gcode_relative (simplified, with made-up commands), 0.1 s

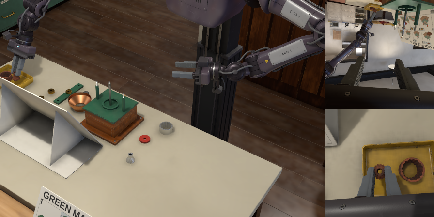R 557 -532 66, 50 6 -87, 11 -99 0, 16. L 283 80 229, 48 -87 -12, 88 48 0, 53. Base. Camera 1402 938 1200, -60 -49 -63, -65 76 3

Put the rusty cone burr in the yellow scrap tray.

T1 G91 G1 X0.3 Y-0.2 Z-7.5 A0.0 B0.0 C0.0 S0.3
